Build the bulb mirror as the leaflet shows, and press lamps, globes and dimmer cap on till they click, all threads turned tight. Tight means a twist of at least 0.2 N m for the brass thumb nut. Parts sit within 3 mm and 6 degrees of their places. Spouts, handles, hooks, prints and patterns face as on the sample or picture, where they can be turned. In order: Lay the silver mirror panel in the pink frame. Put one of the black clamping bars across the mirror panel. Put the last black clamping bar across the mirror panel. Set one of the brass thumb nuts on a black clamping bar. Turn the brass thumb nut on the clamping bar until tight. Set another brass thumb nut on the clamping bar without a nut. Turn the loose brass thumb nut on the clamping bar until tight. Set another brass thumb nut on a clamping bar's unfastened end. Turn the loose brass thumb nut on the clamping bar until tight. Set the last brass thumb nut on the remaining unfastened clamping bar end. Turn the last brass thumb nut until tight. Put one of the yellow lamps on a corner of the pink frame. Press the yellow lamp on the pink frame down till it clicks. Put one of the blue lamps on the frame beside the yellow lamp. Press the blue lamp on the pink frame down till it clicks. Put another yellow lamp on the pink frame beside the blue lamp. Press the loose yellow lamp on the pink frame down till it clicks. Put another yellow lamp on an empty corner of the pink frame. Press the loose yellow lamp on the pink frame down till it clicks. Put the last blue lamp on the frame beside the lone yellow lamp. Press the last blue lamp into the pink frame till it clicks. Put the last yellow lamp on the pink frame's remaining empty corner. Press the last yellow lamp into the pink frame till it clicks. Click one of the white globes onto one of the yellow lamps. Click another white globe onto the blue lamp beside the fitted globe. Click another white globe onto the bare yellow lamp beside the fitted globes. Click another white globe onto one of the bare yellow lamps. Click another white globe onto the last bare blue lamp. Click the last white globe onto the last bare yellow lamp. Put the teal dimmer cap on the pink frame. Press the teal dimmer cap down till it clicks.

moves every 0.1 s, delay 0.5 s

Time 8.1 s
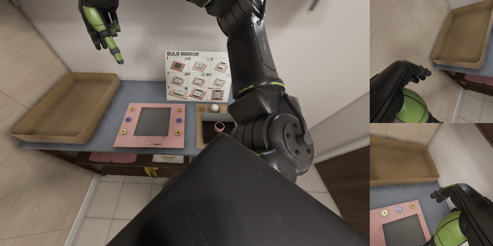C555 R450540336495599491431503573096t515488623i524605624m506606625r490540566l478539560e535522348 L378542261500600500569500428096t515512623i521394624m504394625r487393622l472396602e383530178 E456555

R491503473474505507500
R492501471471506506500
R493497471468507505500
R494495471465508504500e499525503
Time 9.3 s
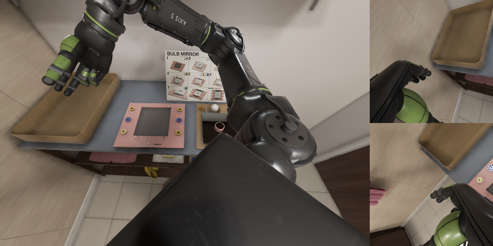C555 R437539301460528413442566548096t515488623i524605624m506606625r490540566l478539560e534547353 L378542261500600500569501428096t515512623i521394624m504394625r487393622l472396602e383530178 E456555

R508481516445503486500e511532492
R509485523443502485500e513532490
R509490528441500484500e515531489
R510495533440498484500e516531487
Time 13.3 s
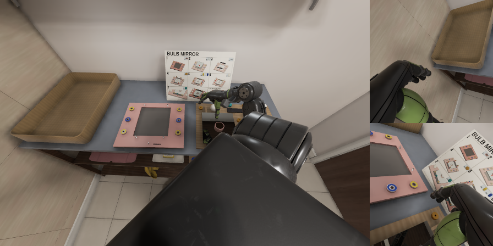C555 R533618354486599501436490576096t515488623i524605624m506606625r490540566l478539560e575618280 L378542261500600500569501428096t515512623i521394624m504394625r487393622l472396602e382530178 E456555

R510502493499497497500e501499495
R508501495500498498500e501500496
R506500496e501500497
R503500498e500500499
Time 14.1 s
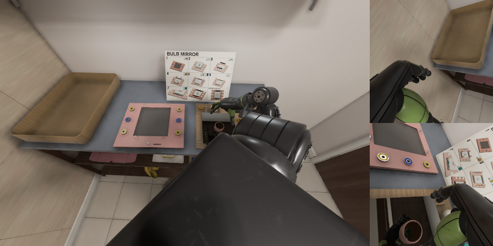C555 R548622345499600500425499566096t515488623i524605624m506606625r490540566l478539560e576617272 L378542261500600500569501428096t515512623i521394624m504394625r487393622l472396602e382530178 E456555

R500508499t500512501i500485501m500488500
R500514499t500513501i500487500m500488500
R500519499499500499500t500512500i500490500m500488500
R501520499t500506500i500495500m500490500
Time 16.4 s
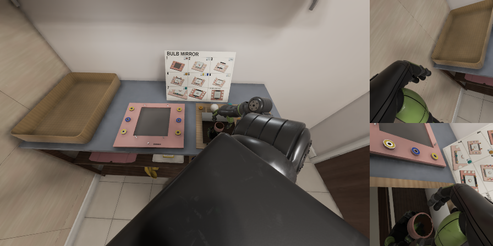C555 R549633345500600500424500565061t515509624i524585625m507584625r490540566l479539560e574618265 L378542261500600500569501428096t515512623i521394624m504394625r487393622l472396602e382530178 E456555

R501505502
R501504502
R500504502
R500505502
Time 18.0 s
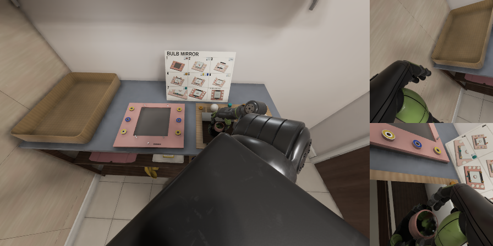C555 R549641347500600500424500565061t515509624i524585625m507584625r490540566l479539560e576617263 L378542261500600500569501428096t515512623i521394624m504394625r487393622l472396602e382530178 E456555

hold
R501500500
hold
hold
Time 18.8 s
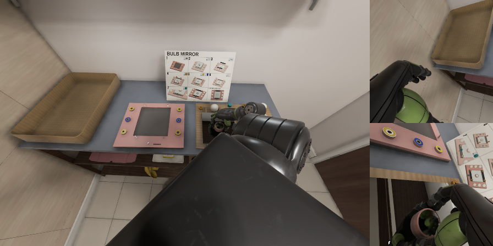C555 R549643347500600500424500565061t515509624i524585625m506585625r490540566l479539560e576617263 L378542261500600500569501428096t515512623i521394624m504394625r487393622l472396602e382530178 E456555

Rt500499500i500495500m501496500
Ri500495500m501496500
Ri500495500m500496500
Ri500501500m500496500
Rt500504500i500499500m500499500
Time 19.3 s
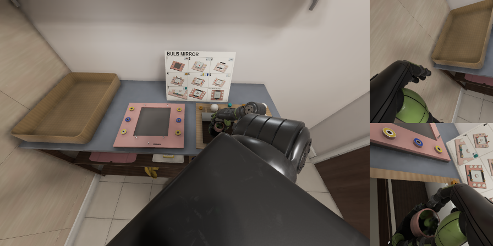C555 R549642347500600500424500565053t515513624i524580625m506580625r490540566l479539560e576617263 L378542261500600500569501428096t515512623i521394624m504394625r487393622l472396602e382530178 E456555

Rt500514499i499495499m500496499r500500498l500500498
Rt501523497i499490498m500492498r500500497
Rt501524496i499489498m499490497r500500497l501500497
Rt501524496i499487498m499488497r500500497
Rt501524495r500500497l501501497
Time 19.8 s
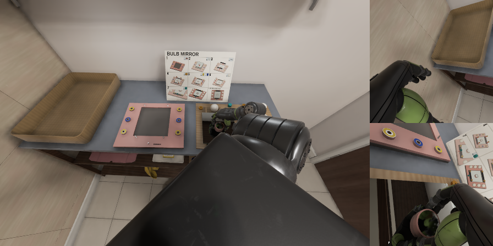C555 R549642347500600500424500565049t515511624i524575625m506575625r490540566l479539560e576617263 L378542261500600500569501428096t515512623i521394624m504394625r487393622l472396602e382530178 E456555

Rr500500497
R500499500r500500497l500500498
R497496500r500500497l500500498
R493491501500499500500
R482484503i499487497r500501498l500501498
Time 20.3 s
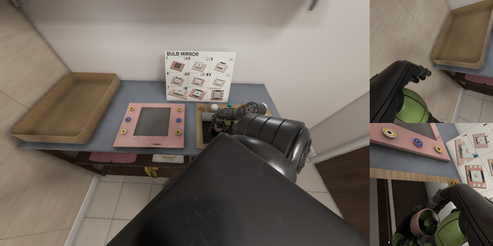C555 R549642347500600500424500565045t515515625i524574625m506575625r490540562l479539556e576617263 L378542261500600500569501428096t515512623i521394624m504394625r487393622l472396602e382530178 E456555

R471479504
R462477504
R456479504m500488496r499501499l500501499
R452484505
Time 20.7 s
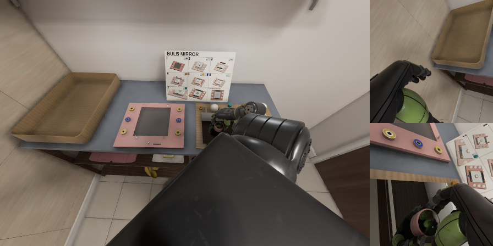C555 R548642347500600500424500565044t515515624i524574626m506575625r490540559l479540553e576617263 L378542261500600500569501428096t515512623i521394624m504394625r487393622l472396602e382530178 E456555

R449489506500499501500e477510529
R447491506t502524495r500501499
R447492505
R447494505500499500500
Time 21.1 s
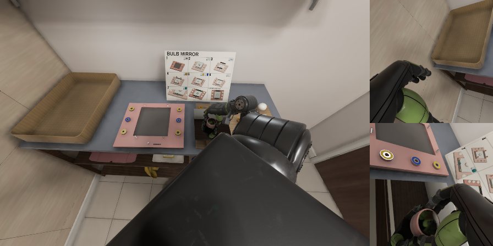C555 R534634348500600500424500564044t515515624i524574625m506574625r491541557l479541552e575618270 L378542261499600500569501428096t515512623i521394624m504394625r487393622l472396602e382530178 E456555

R447496505
R448499505
R447501504e460503516
R447502504e459502513
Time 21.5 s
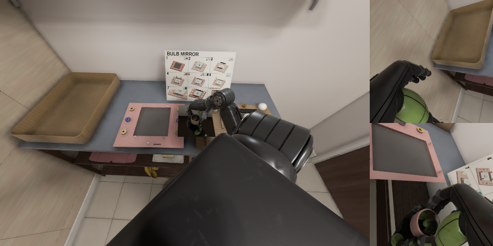C555 R512630351500600500423500564044t515515624i524574625m506574625r490542556l478542551e566622282 L378542261500600500569501428096t515512623i521394624m504394625r487393622l472396602e382530178 E456555

R448502504e461499513
R449502504500499500500e469495517
R451503504e475492519
R460505504e478494513
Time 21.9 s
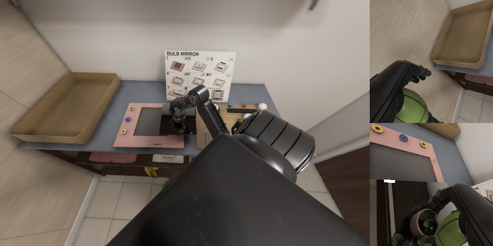C555 R489630354500600500423500564044t515515624i524574625m506574625r490542556l478542551e552624294 L378542261500600500569500428096t515512623i521394624m504394625r487393622l472396602e383530178 E456555

R469505503e484495510
R481503502e494496510
R492501501501500501500e501497508
Re503499503
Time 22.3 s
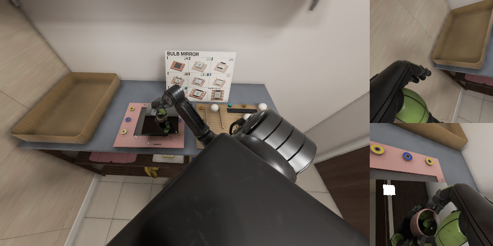C555 R466632356501600499422501563044t515515624i524574625m506574625r490542556l478542551e536623301 L378542261500600500569500428096t515512623i521394624m504394625r487393622l472396602e383530178 E456555

hold
hold
hold
Rt503524495i498487497r500501499
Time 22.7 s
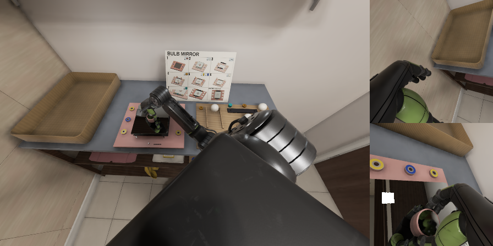C555 R454634357501600500422501563044t515515624i524574625m506574625r490542556l478542551e529620307 L378542261500600500569500428096t515512623i521394624m504394625r487393622l472396602e383530178 E456555

hold
R502497500
hold
hold
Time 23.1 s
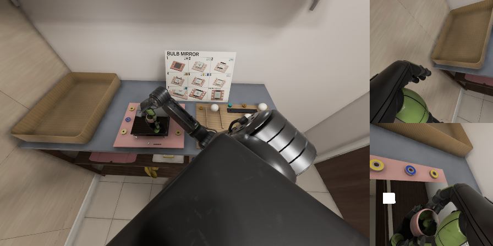C555 R453635357500600500422500563044t515515624i524574625m506574625r490542556l478542551e529620307 L378542261500600500569501428096t515512623i521394624m504394625r487393622l472396602e383530178 E456555

hold
R502501500
R502505501
R503509503500501500500
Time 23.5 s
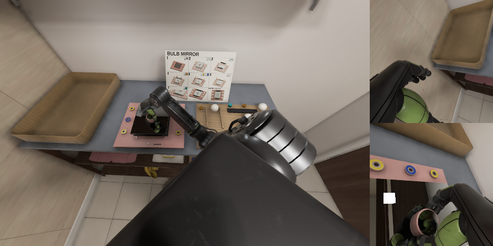C555 R454635357500600500422500563044t516515625i524574625m506574625r490543556l478542551e530620307 L378542261500600500569500428096t515512623i521394624m504394625r487393622l472396602e383530178 E456555

R503510504
R503508504
R502505502
R502502501
R501499500500501500500
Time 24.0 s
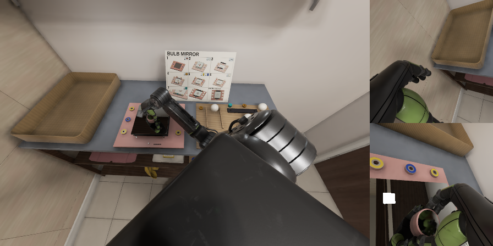C555 R454636358500600500422500563044t516515624i524574625m506574625r490543556l478542551e530621307 L378542261500600500569500428096t515512623i521394624m504394625r487393622l472396602e383530178 E456555

hold
hold
hold
R501499499
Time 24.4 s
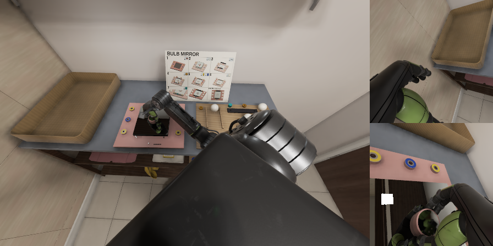C555 R455641359500600500423500564044t516515624i524574625m506574625r490543556l478542551e531621306 L378542261500600500569500428096t515512623i521394624m504394625r487393622l472396602e383530178 E456555

R501500499
R501501499500499500500
R501502499
R501503500t501524495i498487497m501489497
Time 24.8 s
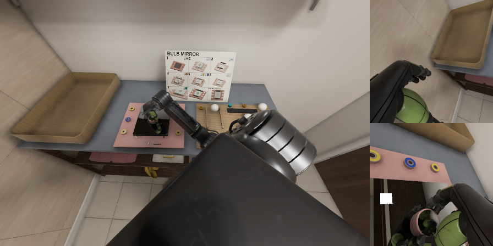C555 R455641360500600500424500564044t516515624i524574625m506574625r490543556l478542551e531621306 L378542261500600500569500428096t515512623i521394624m504394625r487393622l472396602e383530178 E456555

R501503500
R501502499
R501502499
R501503499
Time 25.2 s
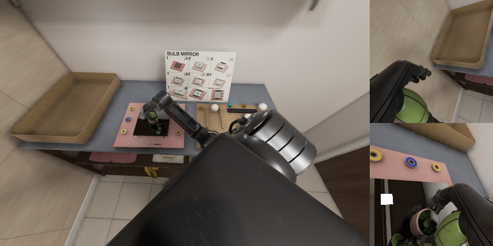C555 R455642359500600500423500564044t516515624i524574625m506574625r490543556l478542551e532621306 L378542261500600500569500428096t515512623i521394624m504394625r487393622l472396602e383530178 E456555

R501502499
R501498500
hold
hold
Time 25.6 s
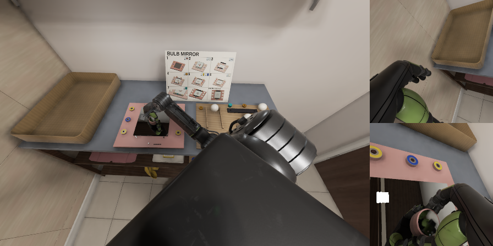C555 R455643359500600500423500564045t516515624i523574625m507574625r490543556l478542551e532621305 L378542261500600500569500428096t515512623i521394624m504394625r487393622l472396602e383530178 E456555

R501498499
hold
hold
Rt500523495i498488497m500490497
R501499499t500511499i499494499m500495499
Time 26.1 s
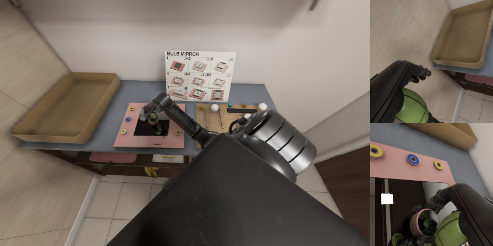C555 R454644360500600500423500564045t516515624i523574625m507574625r490543556l478542551e532622305 L378542261500600500569500428096t515512623i521394624m504394625r487393622l472396602e383530178 E456555

Rt500499500i500501500m500501500
Rt500498500i500502500m500502500
Rt500496500i500504500m500504500
Rt500495500i500508500m500507500r500498502l500499501
Rt500497500m500507500r500499503l501497503
Rt499500500i500504500m500504500r500498507l501498505
Rt500501500l500499503
R501496500l500500502
R501492500t500501500r500500502l500500502
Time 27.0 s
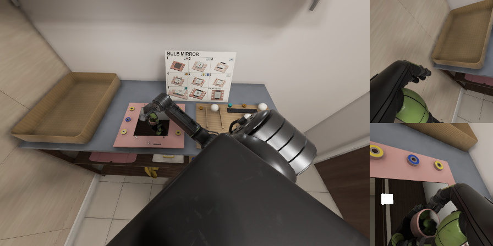C555 R454644359500600500423500564051t515511625i523577625m507578625r490543556l478542551e532622305 L378542261500600500569500428096t515512623i521394624m504394625r487393622l472396602e383530178 E456555

R502485500r500500502
R502478500r500500502
R501478500r500500502l500500502
R501484500r500500502
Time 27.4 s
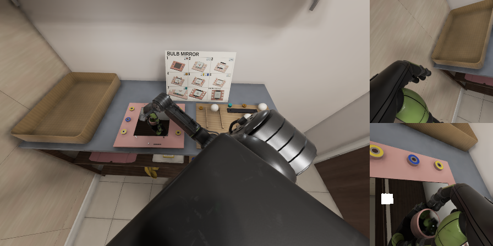C555 R454644359500600500423500564058t515510625i523583625m507583625r490540562l478539556e532622305 L378542261500600500569500428096t515512623i521394624m504394625r487393622l472396602e383530178 E456555

R501491500
R501495500l501500501
hold
hold
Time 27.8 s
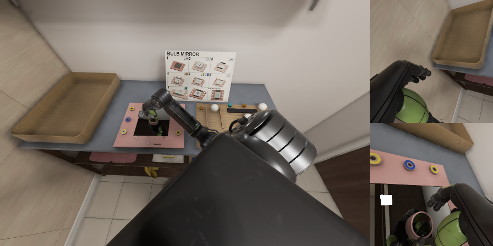C555 R455637359500600500423500564058t515511625i523583625m507583625r490540564l478539557e531621307 L378542261500600500569500428096t515512623i521394624m504394625r487393622l472396602e383530178 E456555

hold
Rt500499500i500501500m500498500
Rt500494501i498508501m499487495
Rt500486500i495516500m498471480
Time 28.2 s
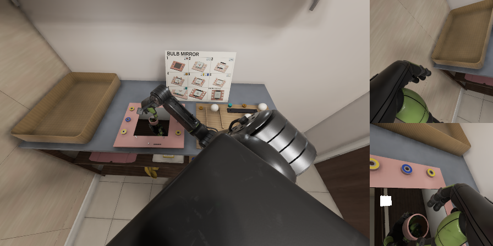C555 R455634359500600500423500564058t515511625i523583625m507583625r490540566l479539559e530620309 L378542261500600500569500428096t515512623i521394624m504394625r487393622l472396602e383530178 E456555

Rt500481499i494519499m499465463
Rt500483498i494514498m501475461
Ri496507498m501489473
Ri498502499
Rm500499494
Rm500500495
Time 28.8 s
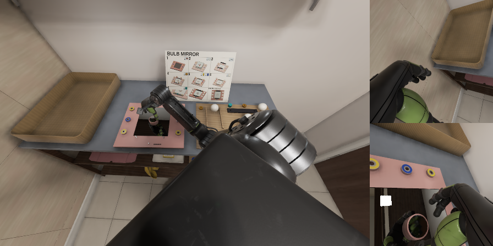C555 R455634359500600500423500564062t515501625i520595626m505561613r490540566l479539559e530620309 L378542261500600500569500428096t515512623i521394624m504394625r487393622l472396602e383530178 E456555

Rt500504501i500498501
R505497500500501501500t500516501i500488501
R511493502500503501500t500516500
R524489504500506500500t500513496i500489496
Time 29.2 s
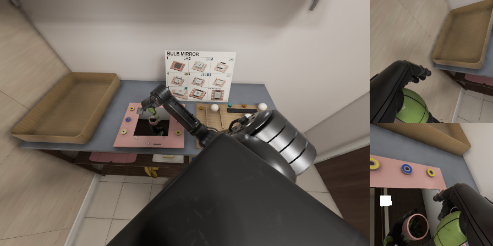C555 R455634359500600500423500564071t515488623i515603624m506543578r490540566l479539559e530620309 L378542261500600500569500428096t515512623i521394624m504394625r487393622l472396602e383530178 E456555

R538487506500508500500t500509491i500490489
R548489507500510500500t500511484i500488483
R553492508500511500500t501510486i501490486
R556494508500512500500t499503498i500500501
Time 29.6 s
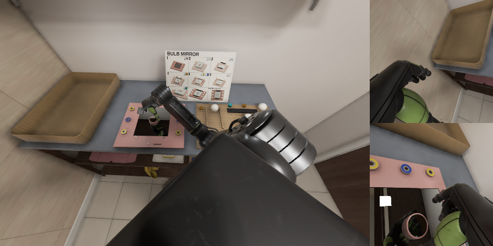C555 R456633359500600500424500565057t515497624i515595626m506543574r490540566l479539559e530620308 L378542261500600500569500428096t515512623i521394624m504394625r487393622l472396602e383530178 E456555

R556495508500512500500t500500499i500502500
R556495508499512500500t499501499i500499498
R555495508499511500500t500508496i501491493m500500498r500500498l500500498
R555495508500511499500t501512497i502488495m501500497r500500497l500500497e524498487
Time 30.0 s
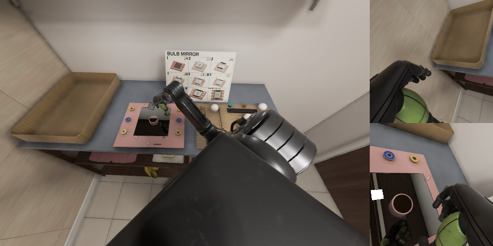C555 R473628362500600500433499574034t516513612i515579612m506543574r490540566l479539559e539621307 L378542261500600500569500428096t515512623i521394624m504394625r487393622l472396602e383530178 E456555

R556495508500512499500t500500499i500499499m500500501r499500500l500500501
R556497508500512500500t500497499m500500502r500500502l500500502
R555500508500512500500i499506501r500500502l500500502
R555503508500512499500
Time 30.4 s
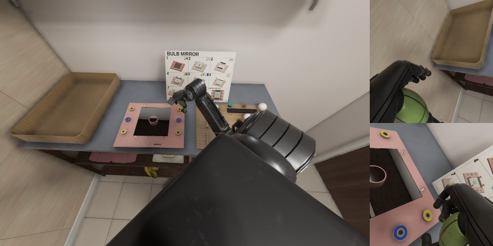C555 R497626366499600500447499585030t516516609i516578609m506543574r490540566l479539559e553621303 L378542261500600500569500428096t515512623i521394624m504394625r487393622l472396602e383530178 E456555

R555506508500512499500
R555508507500511500500
R555508507501511500500
R551509506501511499500
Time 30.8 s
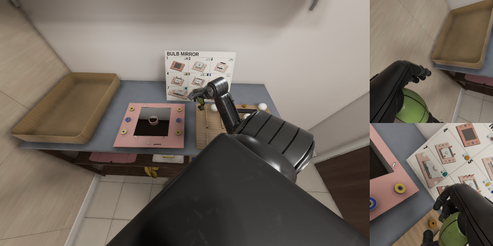C555 R521625369499600500463499593025t516519607i516574607m506543574r490540566l479539559e564620296 L378542261500600500569500428096t515512623i521394624m504394625r487393622l472396602e382530178 E456555

R545511505500509499500
R539513505500507500500
R534514505500506500500
R531515504500505499500
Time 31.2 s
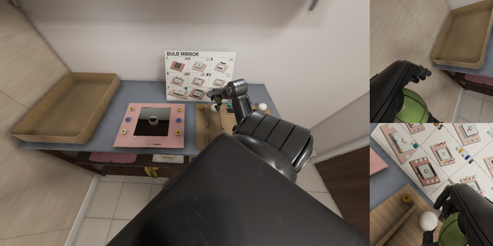C555 R545628373499600501480499598026t516518606i516576607m506543574r490540566l479539559e571619289 L378542261500600500569500428096t515512623i521394624m504394625r487393622l472396602e382530178 E456555

R531515503500504499500
R530515503501504500500
R530514504501504500500
R529514503500505499500
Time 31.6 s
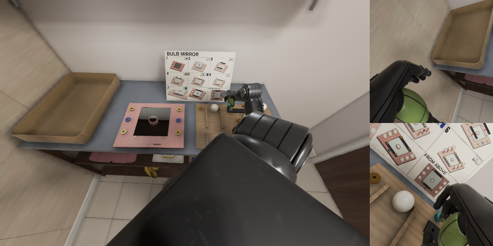C555 R564633376499600501493499600026t516518606i516576607m506543574r490540566l479539559e575618284 L378542261500600500569501428096t515512623i521394624m504394625r487393622l472396602e382530178 E456555

R527513503500504499500
R520510502500503500500
R511505502
R505501501
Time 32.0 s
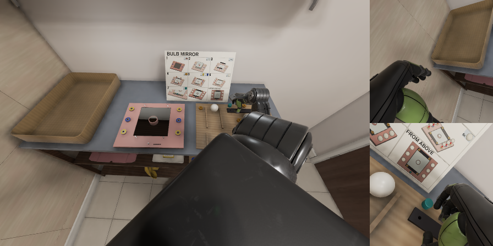C555 R577640378499600501499499600026t516518606i516576607m506543574r490540566l479539559e576617282 L378542261500600500569501428096t515512623i521394624m504394625r487393622l472396602e382530178 E456555

hold
hold
hold
hold
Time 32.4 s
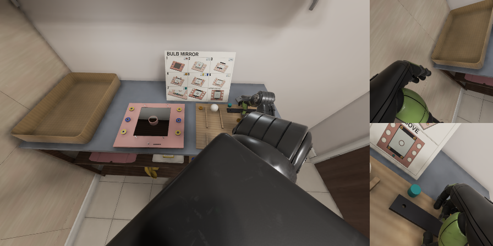C555 R587645379499600501505499600026t516518606i516576607m506543574r490540566l479539559e578616282 L378542261500600500569501428096t515512623i521394624m504394625r487393622l472396602e382530178 E456555

R499499499
hold
R499499499
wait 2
Rt501502500i500498500
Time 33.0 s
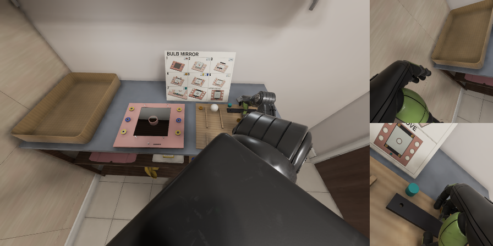C555 R588645379500600501505499600026t516518606i516576607m506543574r490540566l479539559e578616282 L378542261500600500569501428096t515512623i521394624m504394625r487393622l472396602e382530178 E456555

R500501500
R499502500t501500500i500499500
R499503501t500502500i500498500
R499504501t500499500i500499500
R500504501500500499500t500502500i501498500
R500504500t500500499i500501500
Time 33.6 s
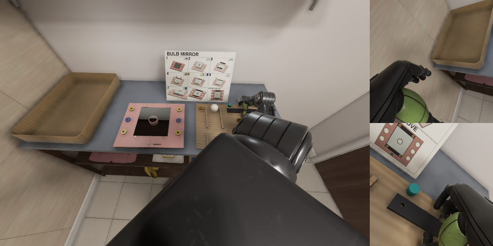C555 R588645379500600501505499600025t516519606i516575607m506543574r490540566l479539559e578616282 L378542261500600500569501428096t515512623i521394624m504394625r487393622l472396602e382530178 E456555

R499504500t500501500i500501500
R499505500t500499500
R500505500e495503500
R501504499
